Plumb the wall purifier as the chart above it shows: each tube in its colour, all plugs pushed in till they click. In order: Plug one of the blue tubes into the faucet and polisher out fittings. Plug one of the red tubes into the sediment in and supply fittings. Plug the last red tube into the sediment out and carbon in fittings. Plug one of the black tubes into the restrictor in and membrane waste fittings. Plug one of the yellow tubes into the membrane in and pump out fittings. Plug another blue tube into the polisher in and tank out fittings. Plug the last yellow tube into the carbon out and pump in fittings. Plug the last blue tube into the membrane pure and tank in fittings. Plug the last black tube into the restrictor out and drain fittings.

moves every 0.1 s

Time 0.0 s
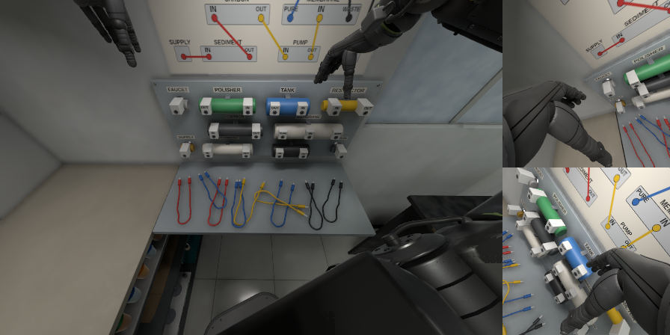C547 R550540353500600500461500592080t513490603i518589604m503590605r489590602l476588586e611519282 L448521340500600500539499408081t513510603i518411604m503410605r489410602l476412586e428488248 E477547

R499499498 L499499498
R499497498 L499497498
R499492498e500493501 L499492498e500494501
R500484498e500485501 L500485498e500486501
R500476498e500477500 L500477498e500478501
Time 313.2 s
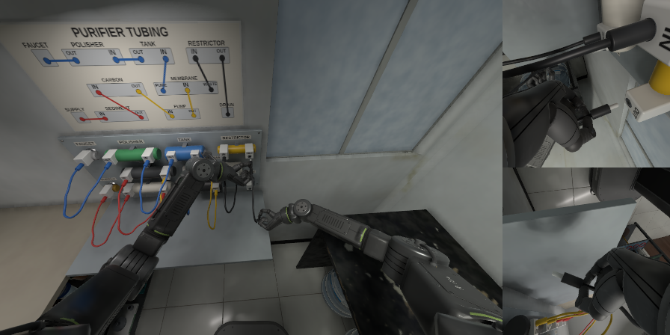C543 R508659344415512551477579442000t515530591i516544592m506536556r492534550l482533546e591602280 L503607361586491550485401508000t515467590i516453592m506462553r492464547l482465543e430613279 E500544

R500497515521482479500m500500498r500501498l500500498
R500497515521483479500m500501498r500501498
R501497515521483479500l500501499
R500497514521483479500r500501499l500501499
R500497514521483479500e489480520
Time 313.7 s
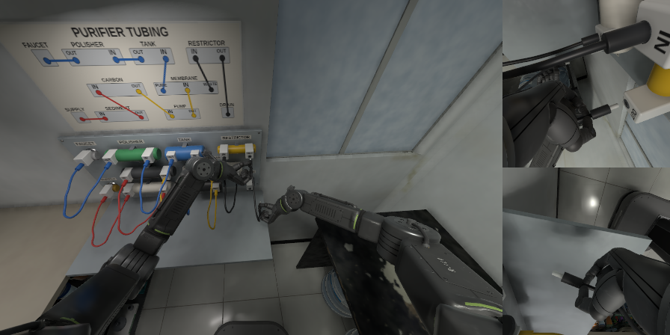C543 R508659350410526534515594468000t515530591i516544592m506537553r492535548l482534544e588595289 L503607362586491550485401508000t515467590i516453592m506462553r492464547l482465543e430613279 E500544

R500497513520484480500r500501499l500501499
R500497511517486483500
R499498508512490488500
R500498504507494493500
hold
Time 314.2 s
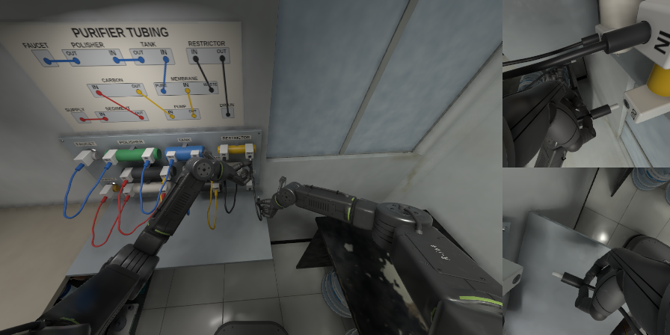C543 R509659354411539525539592493000t515530591i516544592m506537553r492536547l482535543e585590294 L503607362586491550485401508000t515467590i516453592m506462553r492464547l482465543e430613279 E500544

R500499499
hold
hold
L500498501501498500500
L500497503501496501500
L500497504501496501500
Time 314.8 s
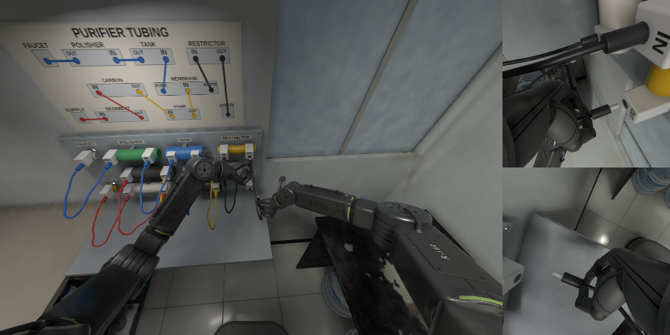C543 R509659354411540524539592494000t515530591i516544592m506537553r492536547l482535543e585589294 L503607362585491551485401507000t515467590i516453592m506462553r492464547l482465543e430613279 E500544

L500497505501497500500
L500498505
L500499505
L500499505
L499499504
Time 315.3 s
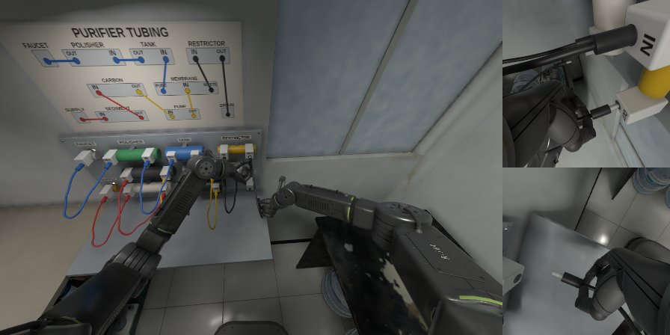C543 R509659354411540524539592494000t515530591i516544592m506537553r492536547l482535543e585589294 L503606365584491553485401506000t515467590i516453592m506462553r492464547l482465543e431612280 E500544

L499499503
hold
hold
hold
L500500504499500503500
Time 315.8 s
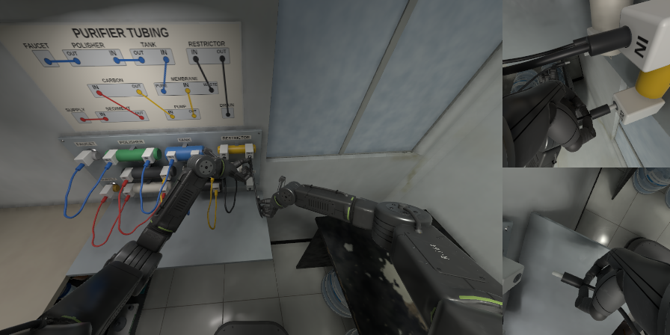C543 R509659354411540524539592494000t515530591i516544592m506537553r492536547l482535543e585589294 L503606366584490553485401506000t515466590i516453592m506462553r492464547l482465543e432612281 E500544

L500499508499500506500
L500499511499500509500
L499499513499500510500
L499499512500499503500
L498499513501499496500i508529474
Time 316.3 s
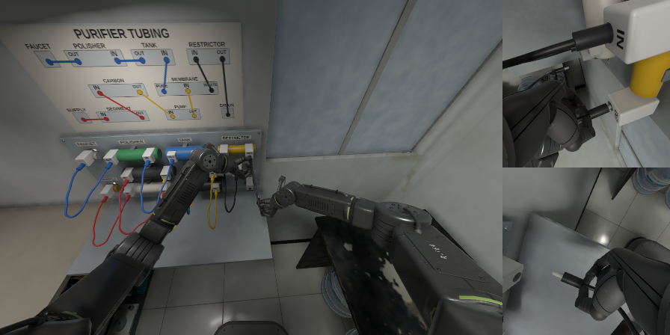C543 R508658355411539524539592495000t515530591i516544592m506537553r492536547l482535543e584590296 L503606369585499553494400507000t514465590i515452591m506462553r492464547l482465543e432609286 E500544

L498500514500499498500t506475477
L497500514500500503500t506476478
L497501514500500501500
L497502514500500495500i508531476
L498502512500500493500
